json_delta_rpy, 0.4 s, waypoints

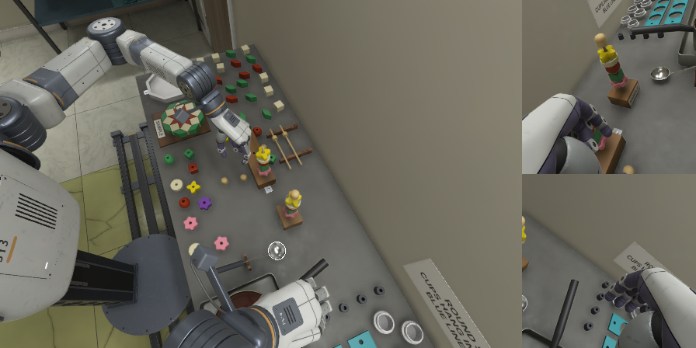R 574 -199 278, 0 0 -100, 98 20 0, 70, tips 15 5 124, 21 89 126, 4 90 126, -12 90 121, -28 92 108. L 520 180 152, -13 -22 -97, -84 54 -1, 29, tips 15 -16 124, 15 -77 125, 6 -44 74, -10 -40 66, -21 -39 59. Camera 536 -194 773, 7 44 -89, 98 -18 -1

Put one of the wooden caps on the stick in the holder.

{"right": {"position": {"x": 0.2, "y": -0.6, "z": 0.1}, "thumb": {"thumb_x": 0.0, "thumb_y": 0.1, "thumb_z": 0.7}, "index": {"index_x": 0.0, "index_y": 0.2, "index_z": 0.0}, "middle": {"middle_x": 0.0, "middle_y": 0.2, "middle_z": 0.0}, "ring": {"ring_x": 0.0, "ring_y": 0.2, "ring_z": 0.0}, "little": {"little_x": 0.1, "little_y": 0.0, "little_z": 0.0}}, "left": {"position": {"x": -43.8, "y": 4.5, "z": -104.2}, "rotation": {"roll": 0.0, "pitch": 0.2, "yaw": -0.2}, "thumb": {"thumb_x": 0.1, "thumb_y": 0.5, "thumb_z": 0.0}, "index": {"index_x": -0.1, "index_y": -0.1, "index_z": 0.0}, "middle": {"middle_x": 0.1, "middle_y": 0.0, "middle_z": -0.4}, "ring": {"ring_x": 0.0, "ring_y": 0.0, "ring_z": 0.1}, "little": {"little_x": 0.5, "little_y": -0.1, "little_z": 0.4}}}
